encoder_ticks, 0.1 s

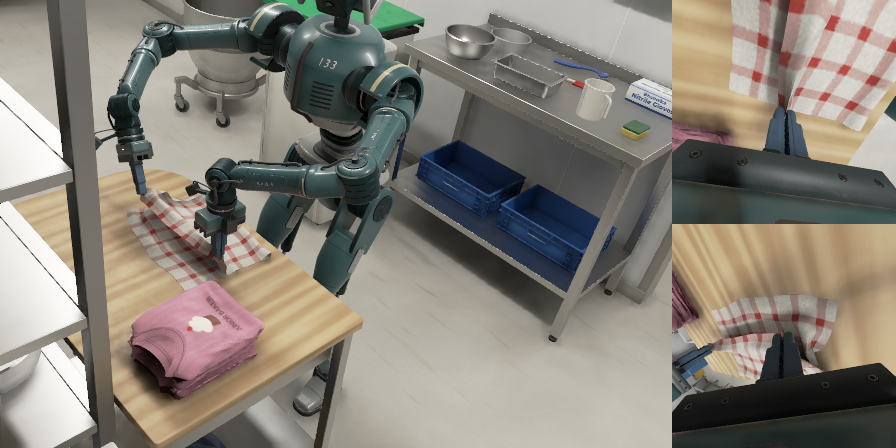R joints 73 50 -90 93 100 -54 -138, 499 -162 891, 9 50 -86, -9 -86 -51, 2. L joints 82 32 -101 93 82 -76 -27, 473 128 876, 1 0 -100, -100 0 -1, 2. Torso joints 424. Base. Camera 1255 1126 1892, -62 -52 -58, -71 69 14
2882,2619,1024,3104,3184,1432,475,2,2986,2414,903,3108,2985,1188,1735,2,424,0,0,2048

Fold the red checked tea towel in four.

2864,2598,1028,3056,3186,1445,438,0,2970,2390,905,3056,2988,1198,1708,0,424,0,0,2048
